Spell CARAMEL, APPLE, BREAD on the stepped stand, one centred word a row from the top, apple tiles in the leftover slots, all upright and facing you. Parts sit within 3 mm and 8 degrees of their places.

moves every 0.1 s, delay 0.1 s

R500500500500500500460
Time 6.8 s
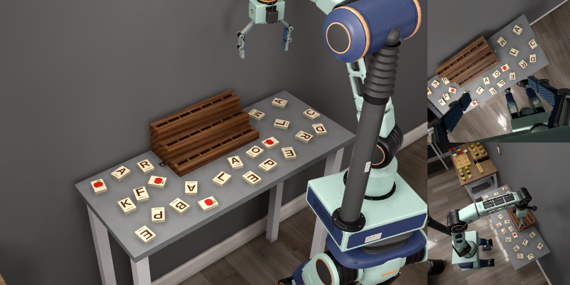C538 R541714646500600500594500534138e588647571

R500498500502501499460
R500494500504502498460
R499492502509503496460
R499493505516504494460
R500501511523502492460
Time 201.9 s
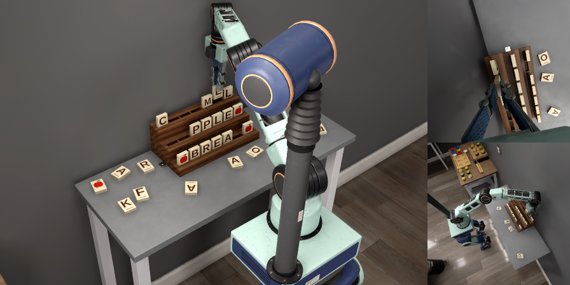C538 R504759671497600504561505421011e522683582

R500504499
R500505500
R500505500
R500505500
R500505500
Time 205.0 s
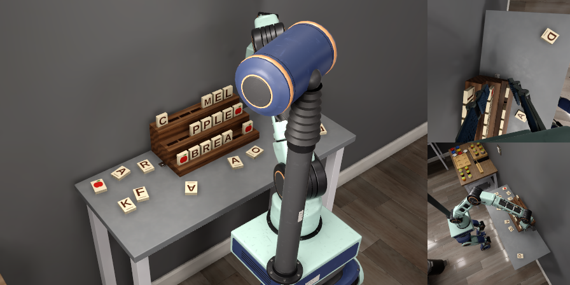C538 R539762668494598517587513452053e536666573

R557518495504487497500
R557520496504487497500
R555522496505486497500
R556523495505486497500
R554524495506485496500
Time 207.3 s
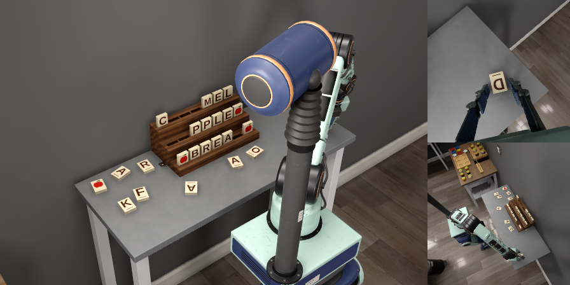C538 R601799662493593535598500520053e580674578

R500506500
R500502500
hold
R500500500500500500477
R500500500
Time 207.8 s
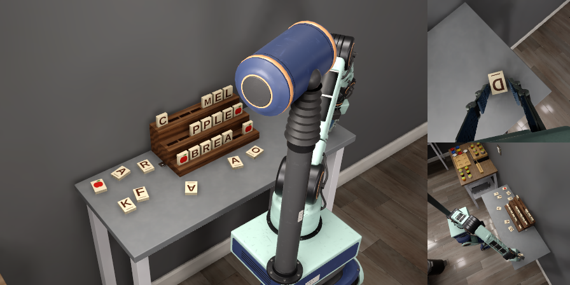C538 R601801662493593535598500520053e581676579

hold
hold
hold
hold
hold
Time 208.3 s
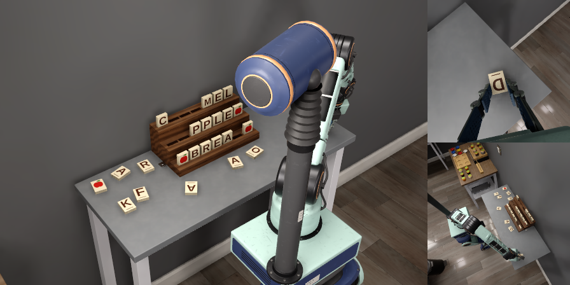C538 R601801662493593535598500520039e581676579

hold
R500494500
R499487500499501501500
R495480498497505506500
R489478497493511513500
R484480496488519521500
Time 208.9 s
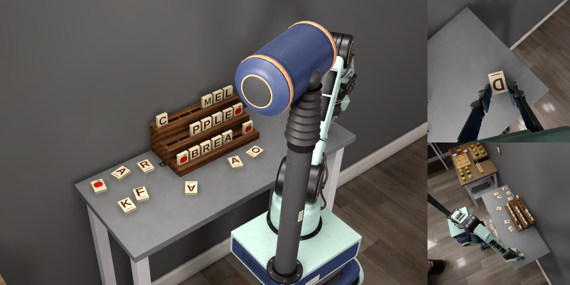C538 R600796662491594534599504516039e580673577

R479484494485525526500
R473488492483528528500
R469489491482529529500
R464490489482530528500
R460490487482530527500
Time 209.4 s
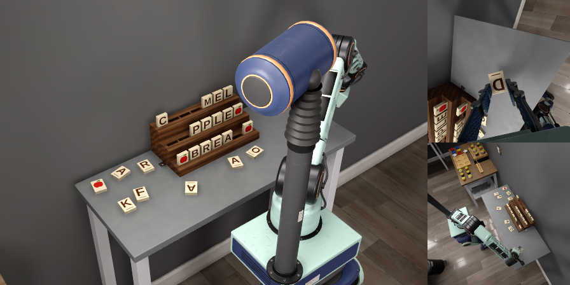C538 R588787658460590519583544466039e581677579

R456491486482529525500
R455492485483528524500
R454493484484529524500
R453494484484529523500
R453496484484530523500
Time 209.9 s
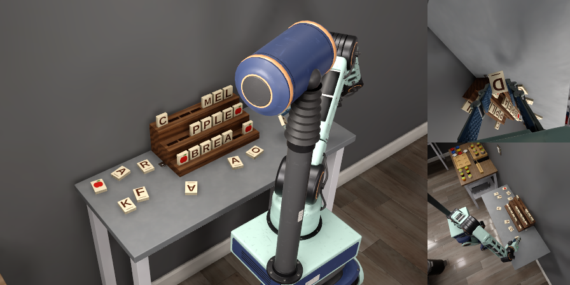C538 R564783650433570524524552418039e582673576

R453497484485530523500
R456498485487531523500e498490491
R460499486488531522500
R465502488490531521500
R472504490492530519500
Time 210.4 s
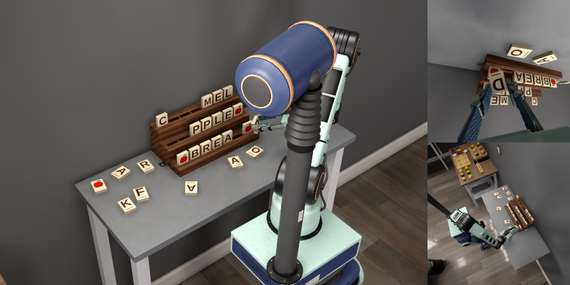C538 R540781642428549550456524413039e581668571

R480507494496524516500
R485509497498519512500
R491511500499512507500
R496511502499506503500
R498507502
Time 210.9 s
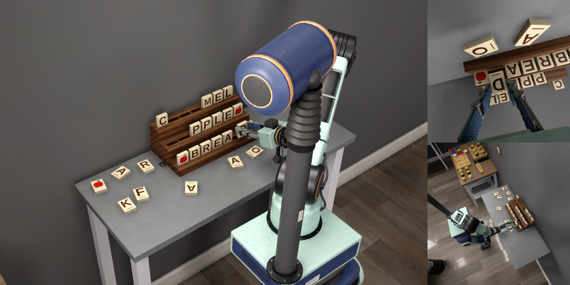C538 R529786639443537573421501438039e581674577

hold
R500500500
hold
hold
hold
hold
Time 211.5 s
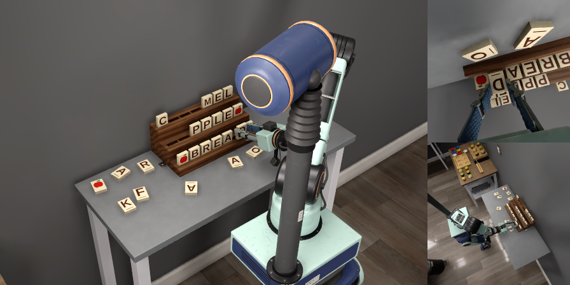C538 R529788639444536574420500439039e581676579

hold
R499501501
R499503502501500501500
R499504501
R500505500
R500505500
R500504500
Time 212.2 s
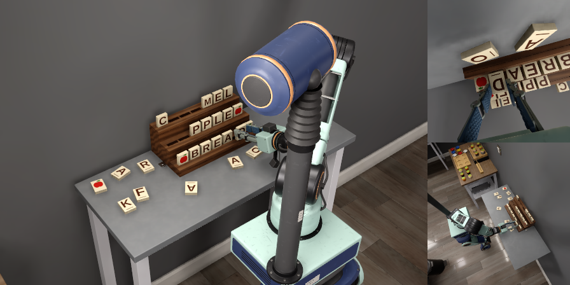C538 R528789640443535574420500439039e581678581

hold
hold
R500501500499500500514
hold
hold
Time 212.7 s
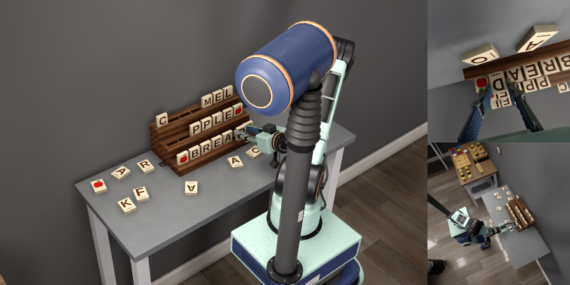C538 R528790640443535575421500439039e581679581

hold
hold
hold
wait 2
R503497496
R507494491500500498500
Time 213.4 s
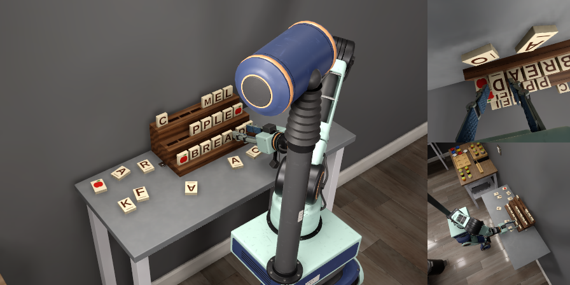C538 R528790640443536574420500439053e581679581

R510489487500497492500
R510486487499494484500
R505486491498489474500
R500486497497484466473
R497487502496481465500
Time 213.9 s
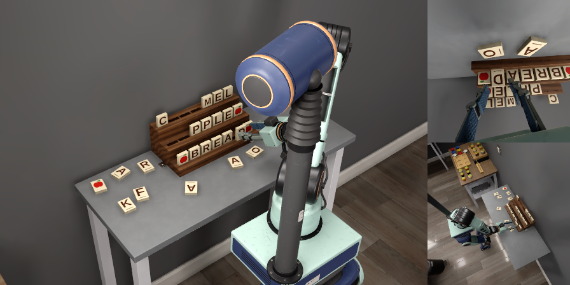C538 R532784634448553567432521430053e574664569

R496488504496480467500
R497490506496483474500
R498493506496487481500
R499496505497489486500
R497497504497489488500
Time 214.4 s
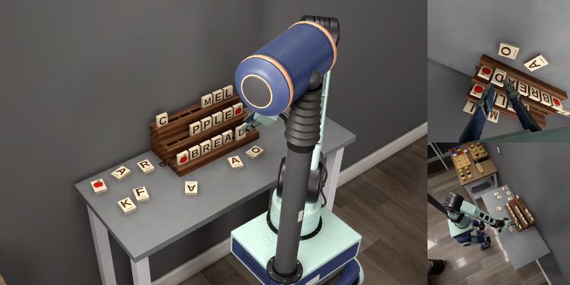C538 R531778637463580548473540413026e562651553

R496497504497489488500
R495497505496487487500
R494497506493483484500
R494498507491479481500
R494498509489474479500
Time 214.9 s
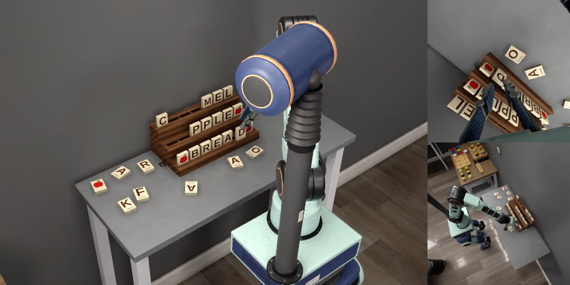C538 R528776640474591532507535407026e551651554

R495500509487471478500
R496502507486472481500
R496504505488477486500
R498506503492485492500
R499508501495492496500
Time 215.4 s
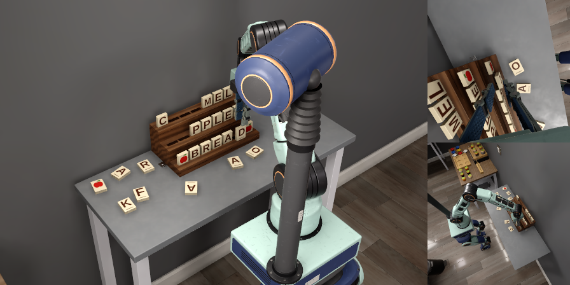C538 R525776644496600505554506416026e535661566

R500505500
R499502500500499500500
hold
R500500500
hold
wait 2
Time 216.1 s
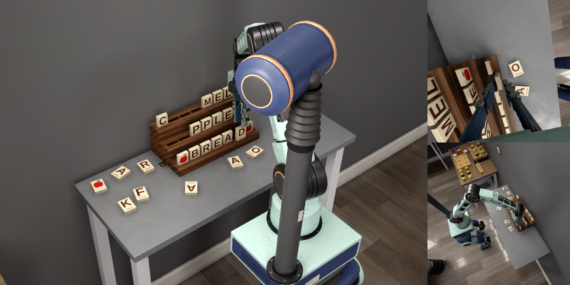C538 R525778644499600500561501420026e534664569

R500505501
R500511501
R500514501
R500514500
R500510500
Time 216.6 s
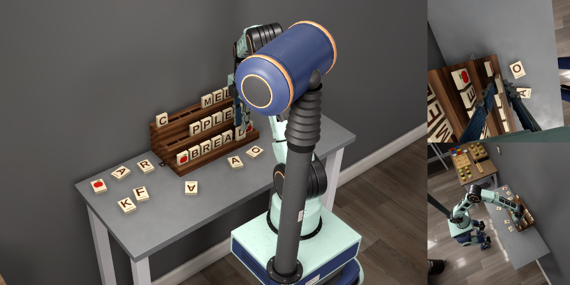C538 R525783644500600500561501420026e533665570

R500506500
R500503500
hold
hold
R500500500500500500474
hold
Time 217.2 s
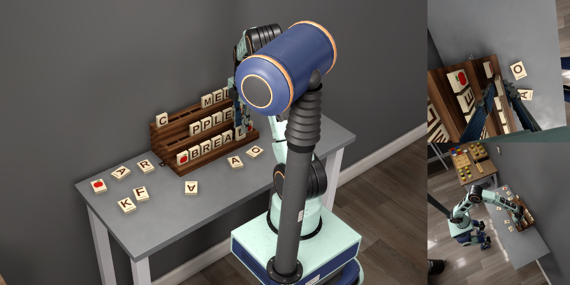C538 R525785644499600500561501420026e533666572

hold
hold
hold
hold
hold
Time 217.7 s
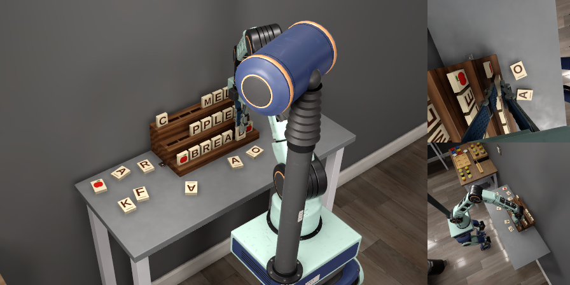C538 R525785644499600500561501420011e533666572

hold
R499496501
R498492503
R495491506
R494493508
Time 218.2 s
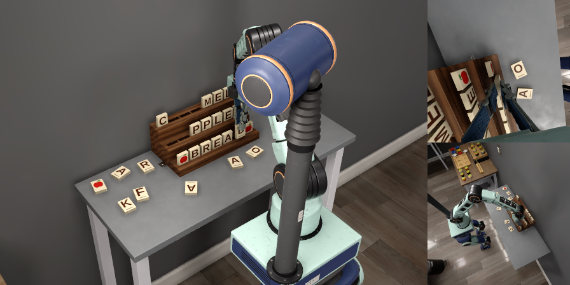C538 R524783645499600501561501420011e533666571

R495497506
R497499504
hold
hold
hold
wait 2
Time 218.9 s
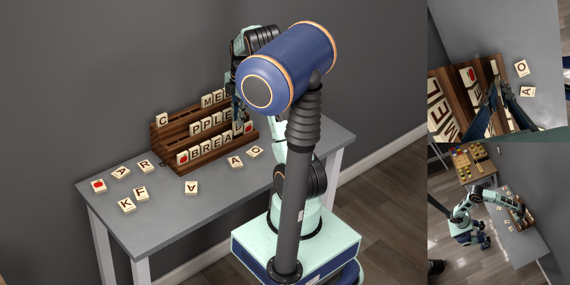C538 R522782648499600500561501421011e532667572

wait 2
R500500500500500501500
R501502499501500502500
R501503499501500502500
R500504500
R499505500
R500505500
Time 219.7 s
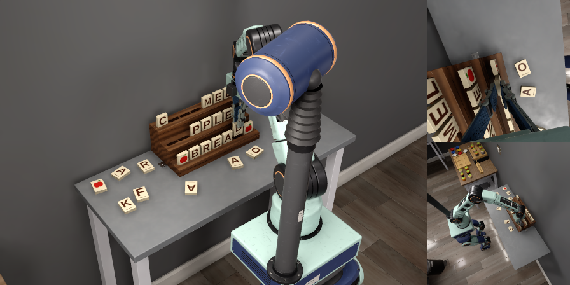C538 R523783647497600501561503420011e533667572

R500505499
R500505500
R500505500
R500505500
R500505500
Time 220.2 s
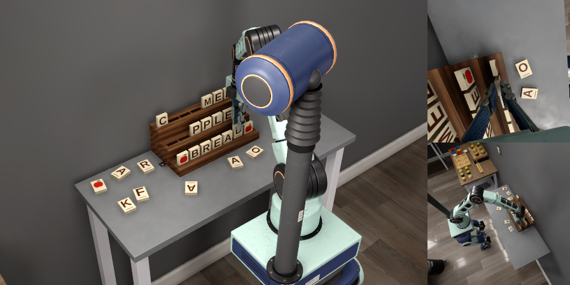C538 R523785647497600501561503421011e533668573

R500505500
R500505500
R499505500
R499504500
hold
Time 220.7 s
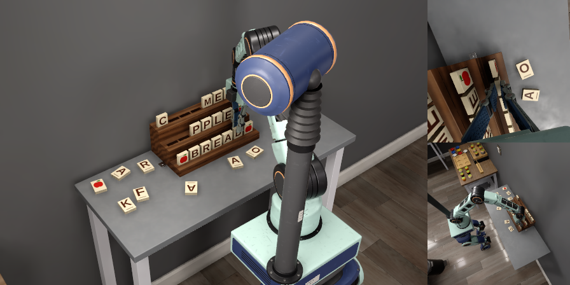C538 R522788647497600501561503421011e532669574

R500500500
hold
hold
R500500500500500500511
hold
hold
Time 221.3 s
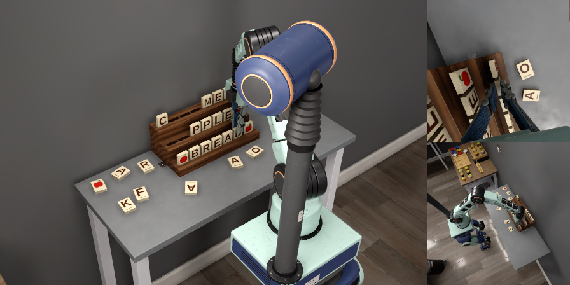C538 R522789647497600501561503421014e532669574

hold
hold
hold
R500495500
R500487499
R502476495500498500500
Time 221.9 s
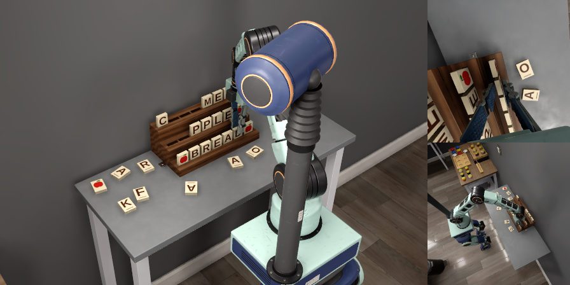C538 R522787647497600501561503421022e532669574

R503466489500496500531
R500456481500490500500
R495451474500484499500
R486452469500480499500
R479458467500478499500
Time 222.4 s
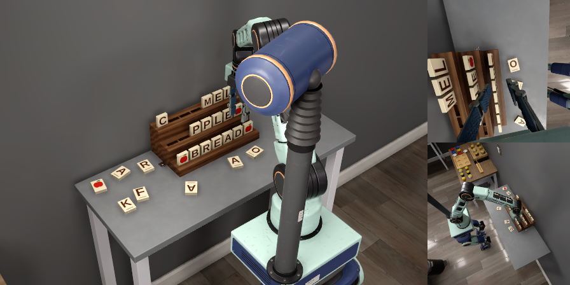C538 R521766638497600502574503433050e536658562

R470465466499477499500
R461472465499476499500
R455483468499477499500
R451491471499478499500
R446500474499479500500
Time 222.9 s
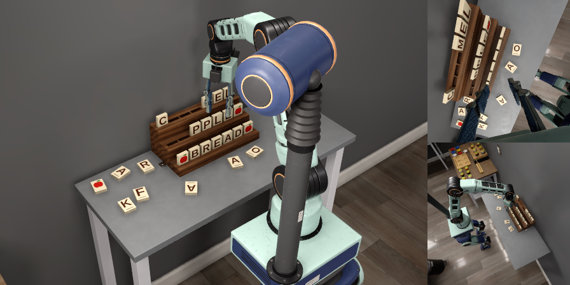C538 R502751620498600501595502470053e537649545

R446508478499480500500
R445516482500480500500
R446522487500481500500
R448528490500481500500
R450532494500481501500
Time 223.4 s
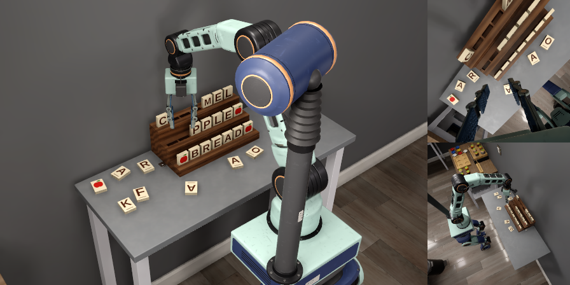C538 R472758610500600501600500507053e527653547

R454536498500481501500
R457539502500480501500
R460544505500480501500
R465545509500481501500
R473542510500485501500
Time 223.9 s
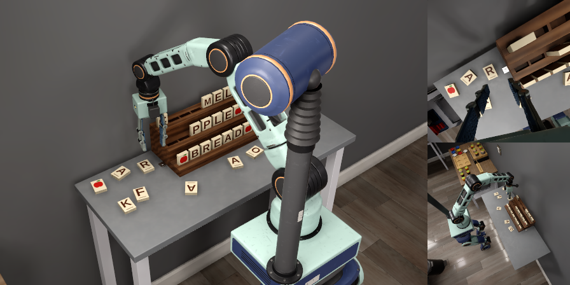C538 R450777610500600500592500540053e510668559

R481537510501489501500
R490526507501494501500e493519512
R497515504
R500507503
hold
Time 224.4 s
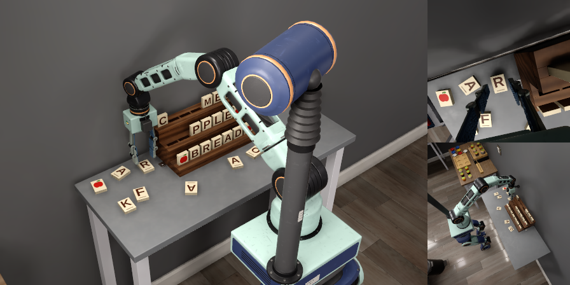C538 R441794614500600499583500556053e502682567

hold
hold
R500500500
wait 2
R499506500
R499512500500500499500
R499516500
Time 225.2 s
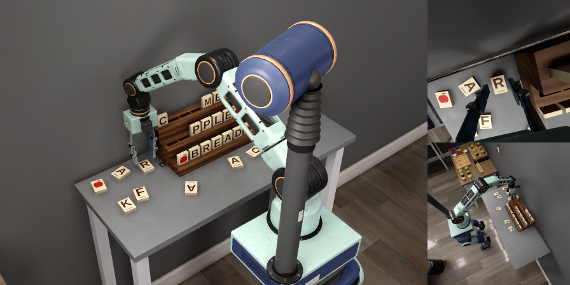C538 R441795614499600500583501555053e502682567

R499514501
R500511500
R500506500
R500503500
R500501500
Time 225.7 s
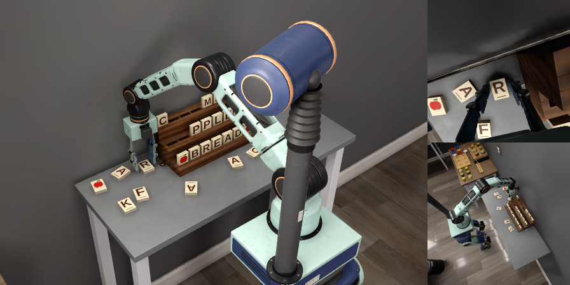C538 R441801614500600500583500555053e500686568

hold
R500500500500500500477
R500500500
hold
hold
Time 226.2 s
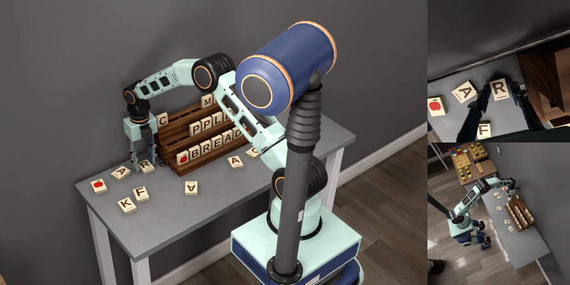C538 R441802614500600500583500555042e500686568

hold
hold
hold
hold
R500494500
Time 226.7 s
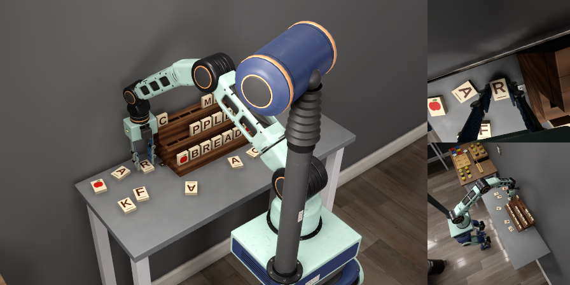C538 R441802614500600500583500555039e500686568

R500489500500498500500
R501485498500489500500
R502485496500478500500
R503488493500468500500
R505492490500462500500
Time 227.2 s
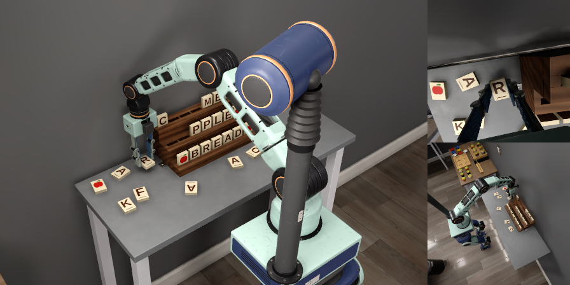C538 R442795613500600500568500573039e502683567

R506496488499459500500
R506499487499457500500
R506503488499457500500
R505506489500458500500
R504509492500463501500
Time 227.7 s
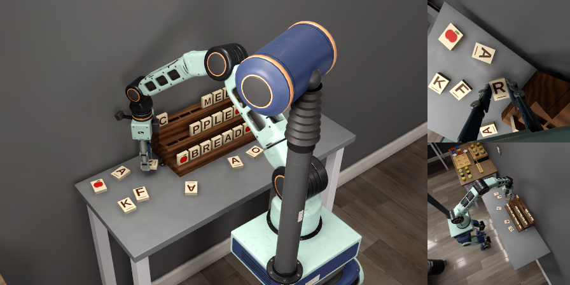C538 R445795606501600500497500600039e508679569

R502510496500471501500
R502512498499482500500
R500511499500493500500
R500507500500498500500
hold
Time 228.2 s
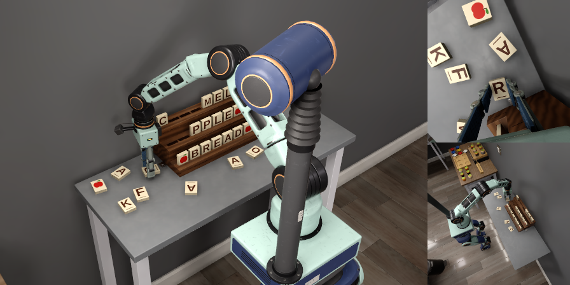C538 R445800605500600500460500592039e510681572

R500500500
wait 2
R500502500501500500500
R499505500
R499504500
hold
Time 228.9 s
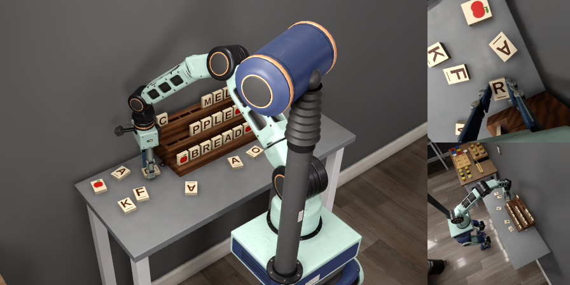C538 R445802604500600500460500592039e509681573

hold
hold
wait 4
R500500500500500500514
hold
hold
